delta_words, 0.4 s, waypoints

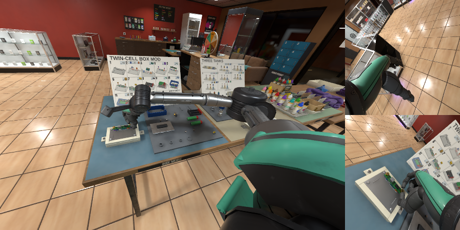R -156 362 396, -2 100 5, -63 -5 78, 4, tips 16 33 106, 20 60 108, 7 44 72, -10 41 65, -21 41 59. L -543 100 -4, 0 100 0, 95 0 -31, 96, tips 15 12 123, 21 -106 124, 4 -106 125, -13 -107 122, -28 -104 102. Base. Head -40 30. Camera 398, 5 59 81, 100 -9 0

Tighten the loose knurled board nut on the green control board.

R right 0 tipaway 0 close 4t494506499i505493499m500500500r500500499l500500500 L right 0 B500500500
